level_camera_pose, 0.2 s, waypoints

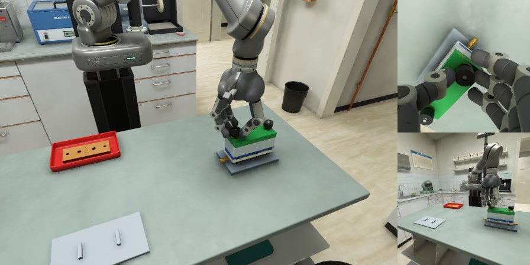R 112 407 568, 0 100 0, -85 0 53, 23, tips 0 -23 176, 30 18 177, 0 24 178, -30 18 177. Base. Camera 545, 1 60 80, 100 -2 0
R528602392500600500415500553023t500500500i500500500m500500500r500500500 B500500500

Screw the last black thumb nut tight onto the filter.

R528602392500600500421500561025t500498500i500502500m500501500r500502500
